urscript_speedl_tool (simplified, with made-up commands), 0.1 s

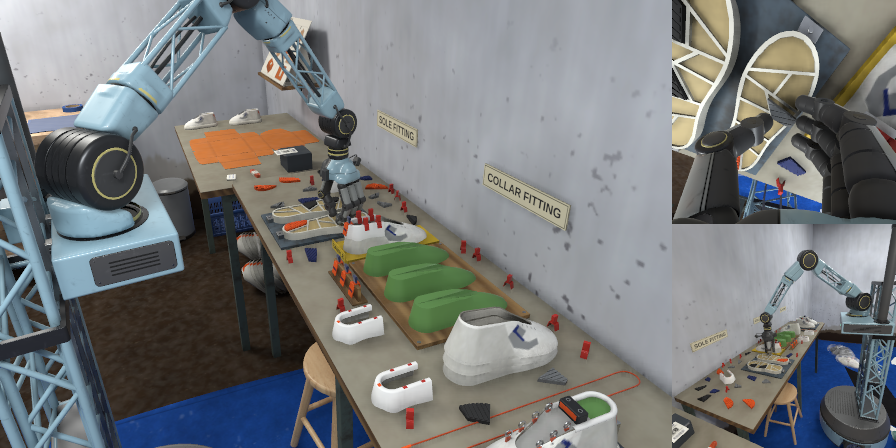R -8 648 1411, -1 100 -1, 75 0 -66, 31, tips 0 -27 176, 30 23 177, 0 27 178, -30 23 177. Base. Camera 717, -1 44 90, 100 3 0

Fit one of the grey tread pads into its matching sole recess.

speedl(in_tool([0.000, 0.000, 0.000, 0.00, 0.00, 0.00]), a=5)
rq_move(228)
set_thumb([0.000, -0.021, 0.019])
set_index([0.000, 0.004, 0.011])
set_middle([0.000, 0.000, 0.000])
set_ring([0.000, 0.009, 0.013])
set_base([0.000, 0.000, 0.00])
